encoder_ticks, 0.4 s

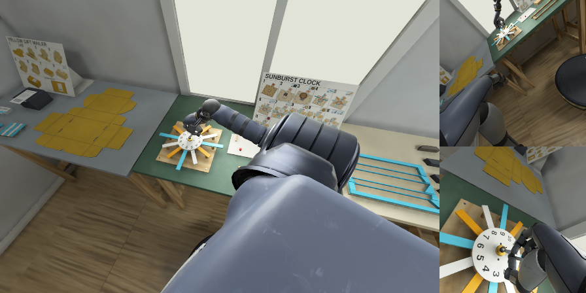R joints -2 40 2 103 39 -63 2, 493 -389 88, 0 0 -100, 100 8 0, 1, tips 17 34 106, 18 57 108, 7 45 63, -10 42 56, -22 42 51. L joints -46 56 51 122 103 -85 -63, 284 399 232, 0 0 -100, -35 94 0, 96, tips 15 29 113, 21 -122 113, 4 -123 115, -12 -123 111, -29 -118 91. Torso joints 789. Base. Head -54 55. Camera 93 -58 700, 34 -46 -82, -81 -59 0
2029,2500,2072,3222,2491,1331,2074,1,17,34,106,18,57,108,7,45,63,-10,42,56,-22,42,51,1529,2684,2624,3439,3223,1079,1331,96,15,29,113,21,-122,113,4,-123,115,-12,-123,111,-29,-118,91,789,0,0,2048,1436,2673

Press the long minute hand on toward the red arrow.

2075,2470,2035,3185,2451,1336,2087,0,19,48,98,21,43,100,7,45,63,-11,42,57,-22,42,51,1529,2685,2624,3438,3224,1079,1331,96,15,29,113,21,-122,113,4,-123,114,-12,-123,111,-29,-120,90,789,0,0,2048,1437,2673
